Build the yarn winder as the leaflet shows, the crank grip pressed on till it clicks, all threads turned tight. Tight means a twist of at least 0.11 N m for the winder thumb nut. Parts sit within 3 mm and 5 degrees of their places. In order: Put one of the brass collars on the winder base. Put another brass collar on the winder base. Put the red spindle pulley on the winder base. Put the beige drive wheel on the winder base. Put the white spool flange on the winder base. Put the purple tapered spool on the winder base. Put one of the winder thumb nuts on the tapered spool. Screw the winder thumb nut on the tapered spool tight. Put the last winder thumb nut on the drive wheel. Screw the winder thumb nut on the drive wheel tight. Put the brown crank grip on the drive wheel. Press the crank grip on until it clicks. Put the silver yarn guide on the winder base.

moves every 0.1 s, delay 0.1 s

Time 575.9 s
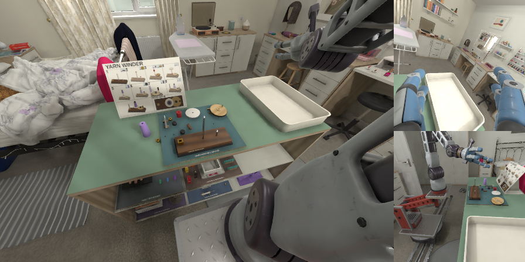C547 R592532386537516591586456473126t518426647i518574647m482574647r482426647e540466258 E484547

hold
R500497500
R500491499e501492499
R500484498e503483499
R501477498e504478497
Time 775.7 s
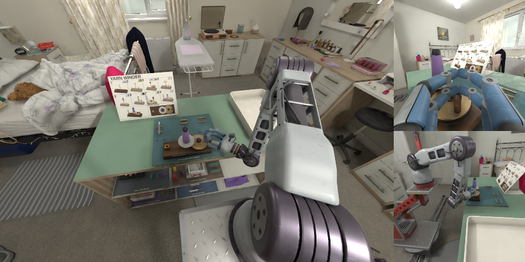C549 R514636364414491550550501587000t518493644i518503644m482505643r482495644e575550357 E490549

Rt500507496i500489494m500491495r500511494
R500498500t500500499i500499499m500501500r500501499
Rt500496501i500504502m500505502r500496501
hold
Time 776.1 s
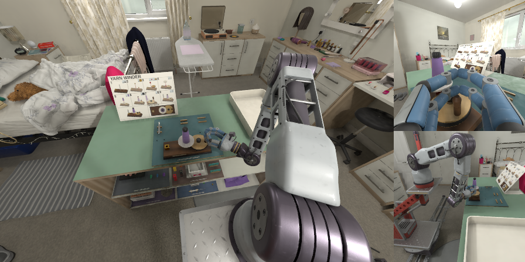C549 R514634364414491550550500587000t518492644i518504644m482506643r482494644e575548357 E490549

Ri500502501
Rt500510495i500486492m500487493r500513493
Rt500521489i500472481m500472483r500527483
Rt500524486i500468476m500468478r500532479
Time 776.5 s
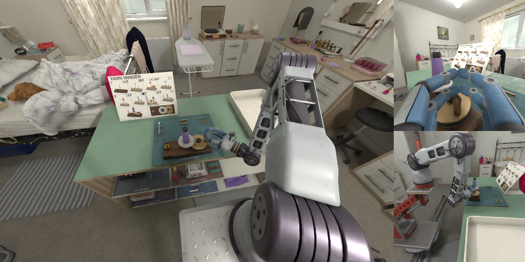C549 R514634364414491550550500587000t518492643i518503643m482506643r482495643e575548357 E490549

Rt500517490i500476484m500477486r500523486
Rt500510495i500485492m500487493r500513493
Rt500502498i500494497m500496498r500504498
Rt500496501i500504502m500506502r500494502
Rt500496501
hold
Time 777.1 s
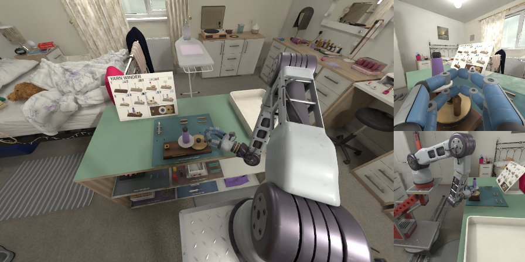C549 R514634364414491550550500587000t518490644i518506644m482509644r482492644e575548357 E490549

Rt500504499i500494498m500495498r500505499
Rt500516493i500478488m500479489r500521490
Rt500525486i500467476m500467478r500533478
Rt500521488i500472480m500473483r500527482
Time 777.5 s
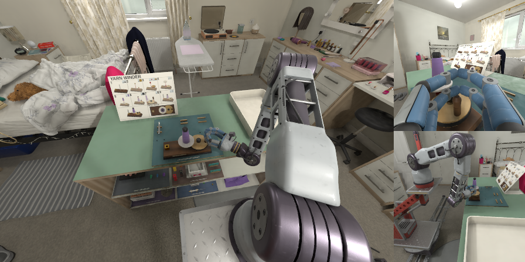C549 R514634364414491550550500587000t518493643i518503643m482505642r482496642e575548357 E490549

Rt500514492i500480487m500482490r500517489
Rt500506497i500489494m500492496r500508496
Rt500499500i500499500m500502501r500498501
Rt500496501i500504501m500506502r500494502
Ri500504501
Ri500502501r500497501
Rt500510496i500486493m500487494r500514494
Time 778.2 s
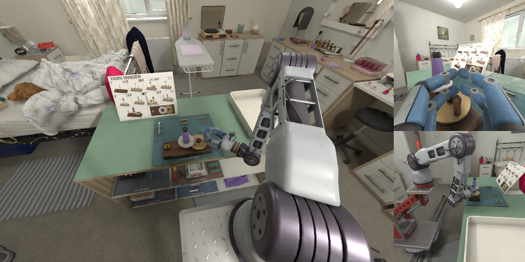C549 R514634364414491550550500587001t518489644i518506645m482510644r482490644e575548357 E490549

Rt500521489i500472482m500472484r500528484
Rt500524486i500468476m500467479r500532478
Rt500517490i500476484m500478487r500522486
Rt500509495i500485491m500487494r500513493
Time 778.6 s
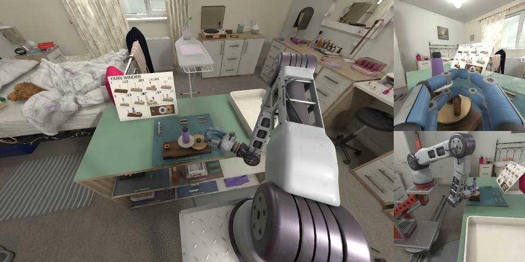C549 R514634364414491550550500587000t518493643i518503643m482505642r482495643e575548357 E490549

Rt500502498i500494497m500497499r500504498
Rt500496501i500504502m500506502r500494502
Rt500496501m500506502r500495502
hold
Rt500504499i500494498m500495499r500505499
Rt500516493i500478487m500479489r500521489
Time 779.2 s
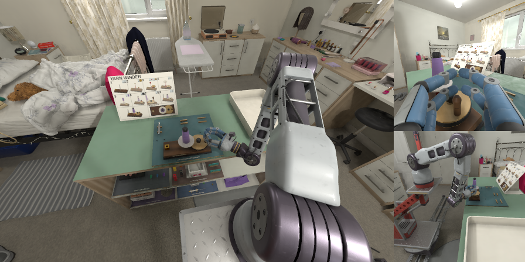C549 R514634364414491550550500587002t518489644i518506645m482511644r482490644e575548357 E490549

Rt500525486i500467476m500467478r500533478
Rt500521488i500472480m500473483r500527482
Rt500513493i500480488m500483490r500517490
Rt500506497i500489494m500492496r500508496
Rt500499500i500499500m500502501r500498501
Rt500496501i500504502m500506503r500494502
hold
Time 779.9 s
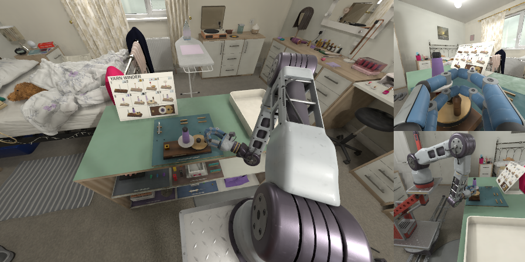C549 R514634364414491550550500587000t518492643i518503644m482506642r482494643e575548357 E490549

Rr500497502
Rt500510496i500486493m500486494r500514494
Rt500519490i500474483m500474485r500526485
R500500499t500513494i500482489m500481490r500518490
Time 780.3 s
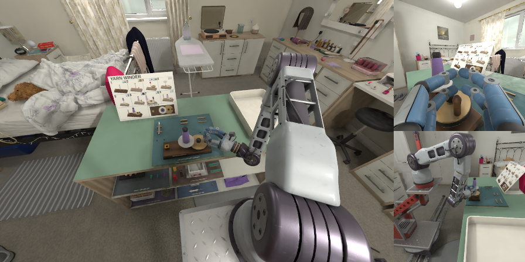C549 R514634364414491550550500587000t518491644i518504644m482508644r482492644e575548357 E490549

R500500498t500496500i500503499m500501499r500499499
R500500497t500481503i500522504m500518504r500481504
R501501497t500478503i500527504m500523504r500477504
R501505497t500484502i500521503m500519503r500481503
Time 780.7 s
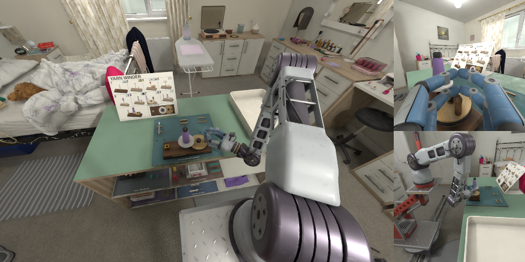C549 R514634363414491550550500587005t518487644i518508644m482509643r482491643e575549357 E490549

R500510498t500495501m500509501r500491501
R500513500i500502500m500502500r500498500
R500512501t500502500
R500509500i500499500m500499500
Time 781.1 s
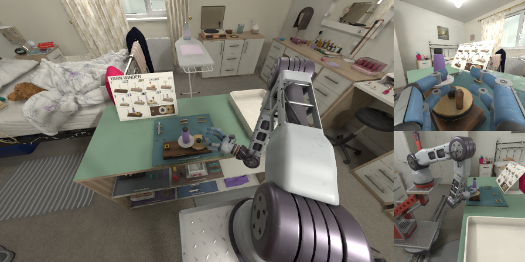C549 R514638363414491550550500587040t518472646i518528647m482527646r482473646e576553357 E490549

R500507500i500498500r500501500
R500504500t500501500
hold
hold
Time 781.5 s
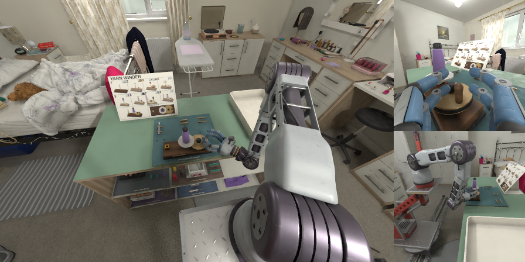C549 R514641363414491550550500587037t518473646i518527647m482526646r482474646e576556358 E490549

R500500501t500499500
R500500502t500503500i500495499m500496500r500503500
R500500502t500506500m500495500r500507500
R500500502t500509500i500495500r500504500
R500500503t500504500i500496500m500495500r500504500
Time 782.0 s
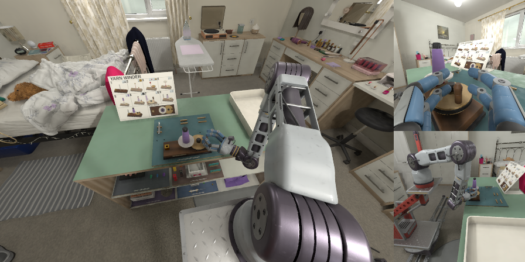C549 R514641363414491550550500587030t518476646i518523646m482523646r482477646e576556358 E490549

R499500503t500504500i500496500m500495500r500504500
Ri500496500
Rt500504499i500494498m500494498r500506498
Rt500511496i500484494m500485494r500516494
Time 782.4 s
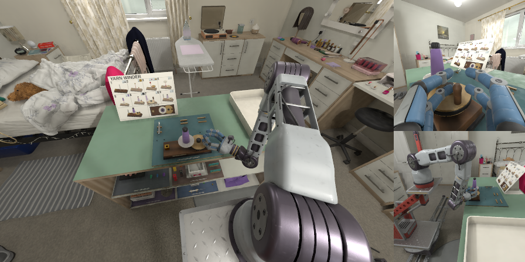C549 R514641364414491550550500587020t518483646i518518646m482518646r482481646e575555358 E490549

Rt500499500i500501500m500501500r500500501
Rt500502499i500496499m500495498r500506498
Rt500494503i500508504m500504503r500498502
hold
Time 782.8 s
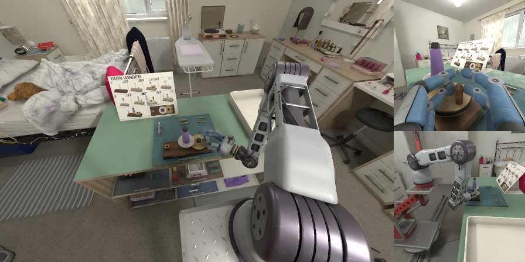C549 R514641364414491550550500587010t518486645i518512644m482514645r482484646e575555358 E490549

R500500501i500505502m500504503
R500500502m500501500
hold
Rm500499499
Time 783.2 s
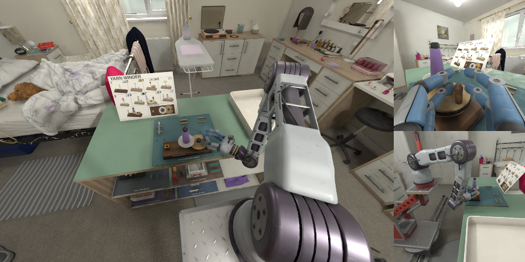C549 R514641365414491550550500587017t518483647i518517647m482518647r482483647e575555358 E490549

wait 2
Rt500492500i500507500m500506500r500494499
hold
Ri500506500m500507500r500494500
Ri500503500
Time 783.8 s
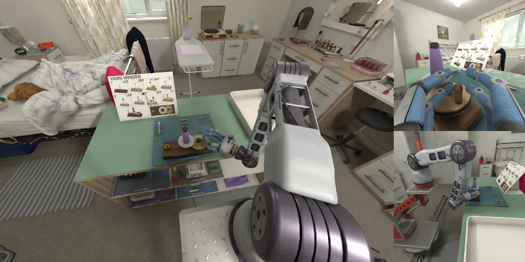C549 R514641365414491550550500587028t518477647i518521647m482521647r482479647e575555358 E490549

Rr500498500
hold
hold
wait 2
R496486502t500497500i500503500m500503500r500497500
